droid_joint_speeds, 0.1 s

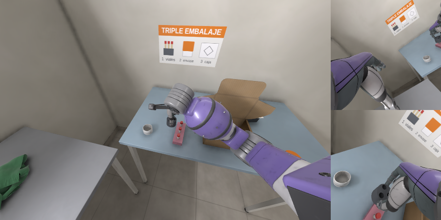R joints 56 32 -39 123 18 -111 62, 476 -159 146, 0 0 -100, 94 -34 0, 26, tips 17 19 124, 16 75 125, 6 45 63, -10 43 56. L joints 71 111 -40 121 123 -45 -18, 389 347 353, 22 -12 -97, -84 48 -25, 96, tips 15 12 123, 21 -106 124, 4 -106 125, -13 -107 122. Torso joints 483. Base. Camera 139 -24 530, 71 -22 -67, -29 -96 0

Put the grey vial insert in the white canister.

[0.20, -0.50, -0.25, -0.67, -0.16, 0.31, -0.07, 0.89, 0.000, 0.000, 0.000, 0.000, 0.000, 0.000, 0.000, 0.000, 0.000, 0.000, 0.000, 0.000, 0.00, 0.00, 0.00, 0.01, 0.00, 0.00, 0.01, 0.00, 0.000, 0.000, 0.000, 0.000, 0.000, 0.000, 0.000, 0.000, 0.000, 0.000, 0.000, 0.000, 0.000, 0.000, 0.000, 0.00]
